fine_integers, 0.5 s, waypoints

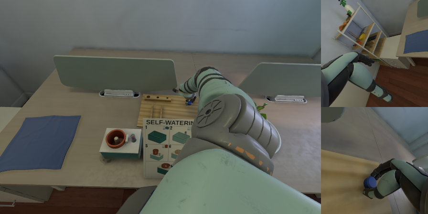R 278 -729 773, 0 0 -100, -18 -98 0, 34, tips 13 15 105, 18 62 105, 4 62 105. L 385 409 1393, 0 0 -100, -100 0 0, 81, tips 13 10 103, 18 -89 104, 3 -90 105. Base. Head -54 48. Camera 55 -65 1482, 37 -54 -75, -81 -59 3
27811,-72902,77330,-31264,2822,13,3376,1302,1532,10459,1780,6162,10545,361,6175,10539,38473,40918,139264,-22164,22216,46,8060,1270,1036,10330,1782,-8906,10425,343,-8955,10524,0,0,0,-9366,8312

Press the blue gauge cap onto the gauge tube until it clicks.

27825,-72916,77355,-31276,2830,-6,1026,1305,2043,10460,1779,5416,10547,363,5292,10543,38457,40909,139269,-22170,22222,28,8060,1270,1036,10330,1782,-8906,10425,343,-8955,10524,1,3,3,-9343,8311
